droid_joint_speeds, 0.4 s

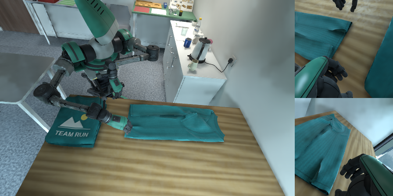R joints 85 54 -63 87 93 -58 -20, 637 -200 109, 11 12 -99, 67 72 16, 33, tips 15 23 124, 21 71 125, 4 71 125, -12 72 121, -28 73 110. L joints 110 11 -87 111 79 -90 116, 377 -123 107, -30 -25 -92, -92 -18 35, 33, tips 15 -23 124, 21 -71 125, 4 -72 125, -13 -72 122, -28 -73 110. Torso joints 164. Base. Camera 957 -396 829, -43 48 -76, 66 75 10

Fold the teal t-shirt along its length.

[0.00, 0.00, 0.00, 0.00, 0.00, 0.00, 0.00, 0.65, 0.000, 0.000, 0.000, 0.000, 0.000, 0.000, 0.000, 0.000, 0.000, 0.000, 0.000, 0.000, 0.000, 0.000, 0.000, 0.54, -0.18, -0.53, -0.11, 0.05, -0.08, 0.31, 0.65, 0.000, 0.000, 0.000, 0.000, 0.000, 0.000, 0.000, 0.000, 0.000, 0.000, 0.000, 0.000, 0.000, 0.000, 0.000, 0.001, 0.000, 0.000, 0.000]
